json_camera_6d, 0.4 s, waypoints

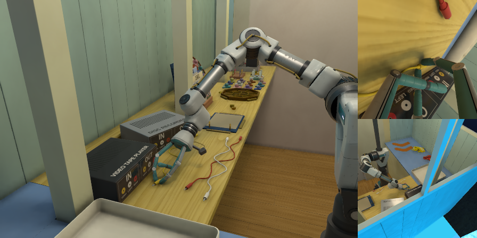R -64 216 983, -48 79 -39, -38 -58 -72, 41, tips 0 52 156, 12 8 201, -12 8 200. Camera 553, -3 -93 -36
{"arm": {"position": [-0.064, 0.216, 0.983], "rotation": [0.793, 0.198, -0.576, -0.376, -0.584, -0.719], "gripper": 0.041, "thumb": [0.000, 0.052, 0.156], "index": [0.012, 0.008, 0.201], "middle": [-0.012, 0.008, 0.200]}}

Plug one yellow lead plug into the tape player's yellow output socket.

{"arm": {"position": [-0.064, 0.217, 0.984], "rotation": [0.801, 0.189, -0.568, -0.377, -0.578, -0.724], "gripper": 0.022, "thumb": [0.000, 0.052, 0.157], "index": [-0.001, -0.005, 0.196], "middle": [0.002, -0.006, 0.196]}}
